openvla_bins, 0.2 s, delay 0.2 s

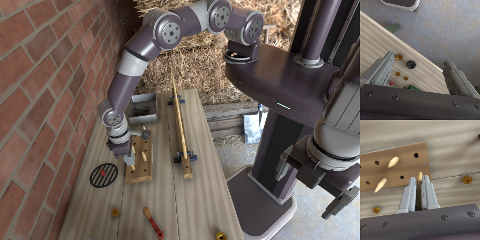R -181 145 715, 9 74 67, 12 66 -74, 12. L 260 150 413, 9 74 67, 56 52 -65, 94. Base. Camera 684, -9 -74 -67

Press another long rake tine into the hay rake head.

165 125 125 128 128 128 0 128 128 128 128 128 128 255 128 128 128
